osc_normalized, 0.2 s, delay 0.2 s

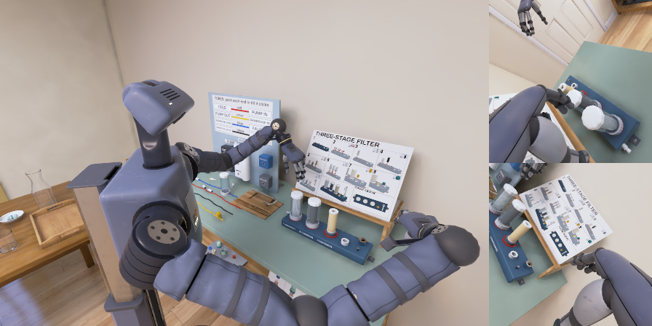R 698 -140 260, 29 31 -91, 22 90 38, 96, tips 15 -12 123, 21 106 124, 4 106 125, -13 107 122, -28 104 102. L 525 324 247, 13 5 -99, -37 93 0, 68, tips 15 -5 125, 23 -88 126, 6 -88 125, -10 -40 66, -21 -39 59. Base. Camera 213 -602 742, 9 91 -41, 99 -12 -3

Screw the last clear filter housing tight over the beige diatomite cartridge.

[0.000, 0.000, 0.000, 0.000, 0.000, 0.000, -1.00, 0.000, 0.000, 0.000, 0.000, 0.000, 0.000, 0.000, 0.000, 0.000, 0.000, 0.000, 0.000, 0.000, 0.000, 0.000, -0.180, 0.217, -0.010, 0.029, -0.058, 0.191, -0.42, 0.000, 0.000, 0.000, 0.000, 0.000, 0.000, 0.000, 0.000, 0.000, 0.000, 0.000, 0.000, 0.000, 0.000, 0.000, 0.000, 0.000, 0.000]
